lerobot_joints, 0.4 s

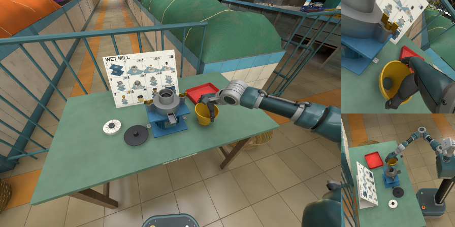R joints 86 63 -95 107 63 -51 39, 573 -218 92, 0 0 -100, 97 24 0, 96, tips 15 -20 119, 22 113 120, 4 114 121, -12 111 120, -28 104 102. Torso joints 607. Base. Head -3 47. Camera 131 -9 567, 67 -4 -74, -6 -100 0
{"j1.pos": 85.8, "j2.pos": 63.2, "j3.pos": -94.9, "j4.pos": 106.6, "j5.pos": 62.9, "j6.pos": -51.1, "j7.pos": 39.2, "grip.pos": 100, "thumb_x.pos": 15.0, "thumb_y.pos": -20.2, "thumb_z.pos": 118.8, "index_x.pos": 21.7, "index_y.pos": 113.4, "index_z.pos": 120.0, "middle_x.pos": 4.3, "middle_y.pos": 113.8, "middle_z.pos": 121.0, "ring_x.pos": -12.2, "ring_y.pos": 110.6, "ring_z.pos": 119.6, "little_x.pos": -28.0, "little_y.pos": 104.5, "little_z.pos": 102.2, "t1.pos": 606.8, "forward.pos": 0.0, "left.pos": 0.0, "turn_left.pos": 0.0, "pan.pos": -3.5, "tilt.pos": 47.4}

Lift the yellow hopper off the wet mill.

{"j1.pos": 85.8, "j2.pos": 63.1, "j3.pos": -94.9, "j4.pos": 106.4, "j5.pos": 63.2, "j6.pos": -51.3, "j7.pos": 39.0, "grip.pos": 100, "thumb_x.pos": 15.4, "thumb_y.pos": -21.3, "thumb_z.pos": 118.7, "index_x.pos": 21.7, "index_y.pos": 114.4, "index_z.pos": 120.0, "middle_x.pos": 4.2, "middle_y.pos": 114.9, "middle_z.pos": 120.9, "ring_x.pos": -12.2, "ring_y.pos": 111.6, "ring_z.pos": 119.6, "little_x.pos": -28.0, "little_y.pos": 105.1, "little_z.pos": 102.0, "t1.pos": 606.4, "forward.pos": -0.1, "left.pos": 0.2, "turn_left.pos": 0.0, "pan.pos": -3.5, "tilt.pos": 47.4}
